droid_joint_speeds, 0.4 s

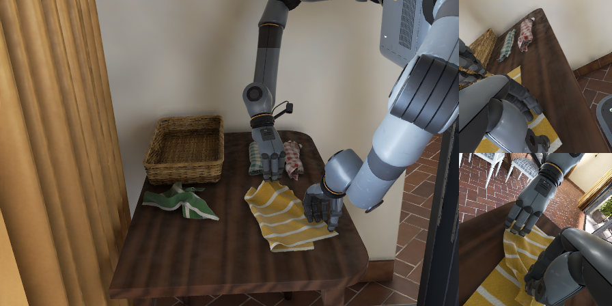R joints 78 49 -127 98 -12 17 69, 400 -55 87, -5 0 -100, -13 99 1, 0, tips 16 35 123, 23 44 122, 6 48 125, -13 47 121. L joints 48 61 -115 111 -28 -11 75, 293 83 25, -1 -1 -100, -26 97 -1, 32, tips 16 -23 123, 26 -71 125, 6 -71 125, -15 -71 121. Torso joints 763. Base. Camera 538 1063 648, -1 -92 -40, -100 3 -4

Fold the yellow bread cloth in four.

[0.00, 0.00, 0.00, 0.00, 0.00, 0.00, 0.00, 1.00, 0.000, 0.000, 0.000, 0.000, 0.000, 0.000, 0.000, 0.000, 0.000, 0.000, 0.000, 0.000, -0.03, -0.01, 0.02, -0.02, 0.02, 0.00, -0.03, 0.67, 0.000, 0.000, 0.000, 0.000, 0.000, 0.000, 0.000, 0.000, 0.000, 0.000, 0.000, 0.000, 0.000, 0.000, 0.000, 0.000]
